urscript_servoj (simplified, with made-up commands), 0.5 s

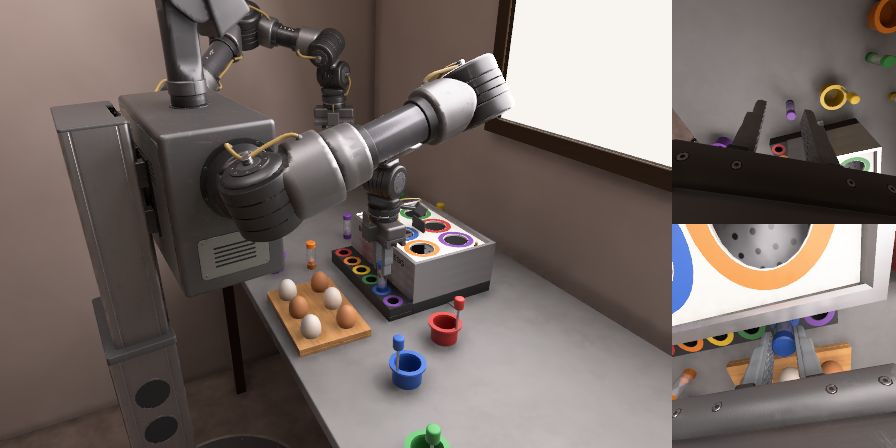R joints 109 8 -120 122 -58 2 25, 404 -89 896, 0 0 -100, -9 -100 0, 23. L joints 128 36 -129 101 -70 26 24, 530 330 1046, 1 1 -100, 82 -58 0, 40. Torso joints 714. Base. Camera -162 -864 1459, 45 78 -43, 86 -51 -2
right: servoj([1.8954, 0.1377, -2.0927, 2.1271, -1.0076, 0.0400, 0.4316])
right: rq_move(202)
left: servoj([2.2371, 0.6370, -2.2554, 1.7691, -1.2238, 0.4540, 0.4140])
left: rq_move(163)
set_torso([0.714])
set_base([0.000, 0.000, 0.0000])

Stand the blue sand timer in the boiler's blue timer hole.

right: servoj([1.8487, 0.1338, -2.1133, 2.1100, -1.0002, -0.0115, 0.4150])
right: rq_move(208)
left: servoj([2.2367, 0.6367, -2.2557, 1.7681, -1.2236, 0.4542, 0.4132])
set_base([0.000, 0.000, -0.0002])
